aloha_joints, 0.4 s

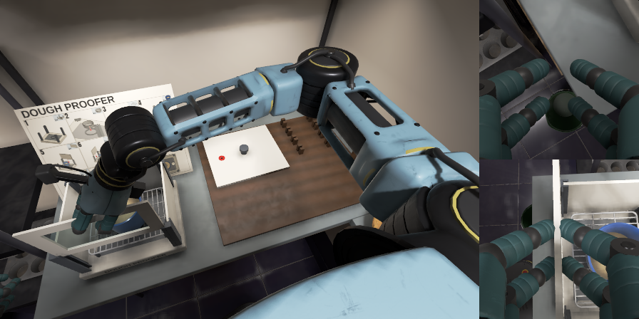R joints 88 26 -91 114 -102 50 -73, 408 108 265, 15 62 -77, 96 -27 -3, 0, tips 18 -9 130, 19 6 131, -19 7 131, -19 -7 130. L joints 5 79 -28 103 -91 45 -126, 461 364 89, 36 -33 -87, -71 -70 -3, 16, tips 19 16 131, 19 -16 131, -19 -16 131, -19 16 131. Torso joints 867. Base. Head -32 52. Camera 118 -37 660, 53 -33 -79, -52 -85 0
[0.094, 1.374, -0.496, 1.793, -1.583, 0.777, -2.198, 0.14, 0.019, 0.016, 0.131, 0.019, -0.016, 0.131, -0.019, -0.016, 0.131, -0.019, 0.016, 0.131, 1.531, 0.462, -1.595, 1.982, -1.784, 0.865, -1.277, 0.00, 0.018, -0.009, 0.130, 0.019, 0.006, 0.131, -0.019, 0.007, 0.131, -0.019, -0.007, 0.130, 0.867, 0.000, 0.000, 0.000, -0.551, 0.901]

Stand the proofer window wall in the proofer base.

[0.094, 1.375, -0.496, 1.794, -1.583, 0.777, -2.198, 0.15, 0.019, 0.016, 0.131, 0.019, -0.016, 0.131, -0.019, -0.016, 0.131, -0.019, 0.017, 0.131, 1.458, 0.455, -1.656, 1.965, -1.895, 0.809, -1.252, 0.00, 0.018, 0.008, 0.122, 0.019, -0.020, 0.114, -0.019, -0.019, 0.114, -0.019, 0.018, 0.114, 0.867, 0.000, 0.000, 0.000, -0.549, 0.901]
